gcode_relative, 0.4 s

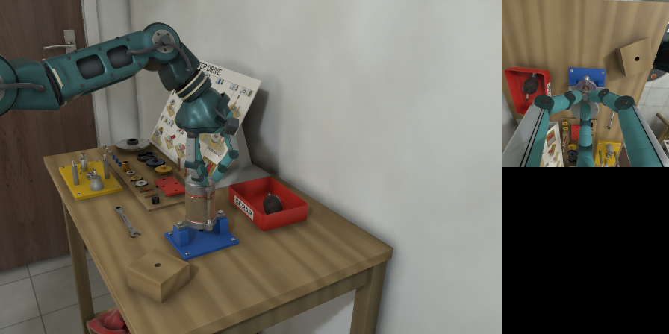R 564 -5 160, 4 0 -100, -86 51 -3, 14, tips 0 -15 152, 13 8 153, -13 8 152. Base. Camera 187 -659 494, 54 75 -39, 81 -58 2

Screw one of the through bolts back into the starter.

G91 G1 X0.0 Y0.3 Z-8.1 A-0.6 B-0.3 C7.9 S5.3
M100 (thumb) 0.0 4.2 0.3
M100 (index) -3.9 -2.6 -0.2
M100 (middle) 2.5 -1.8 0.5
